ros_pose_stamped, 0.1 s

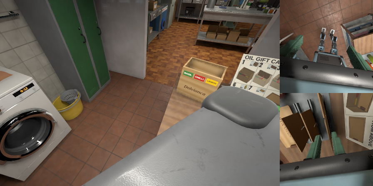R -61 -854 1053, -1 1 -100, 58 -81 -1, 27. L 414 122 1383, 0 0 -100, 0 -100 0, 110. Base. Head -33 44. Camera 92 -45 1439, 60 -39 -69, -54 -84 0
right_pose: {position: {x: -0.0611, y: -0.8536, z: 1.0535}, orientation: {x: -0.953, y: -0.304, z: 0.002, w: 0.004}}
right_gripper: {position: 0.0269}
left_pose: {position: {x: 0.4142, y: 0.1219, z: 1.3827}, orientation: {x: -1.000, y: 0.000, z: 0.000, w: 0.000}}
left_gripper: {position: 0.1100}
base: {forward: 0.0000, left: 0.0000, turn_left: 0.000}
head: {pan: -0.575, tilt: 0.768}

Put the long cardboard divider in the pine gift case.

right_pose: {position: {x: -0.0606, y: -0.8556, z: 1.0303}, orientation: {x: -0.951, y: -0.309, z: 0.002, w: 0.004}}
right_gripper: {position: 0.0204}
left_pose: {position: {x: 0.4142, y: 0.1217, z: 1.3827}, orientation: {x: -1.000, y: 0.000, z: 0.000, w: 0.000}}
base: {forward: 0.0001, left: 0.0001, turn_left: 0.000}
head: {pan: -0.572, tilt: 0.766}
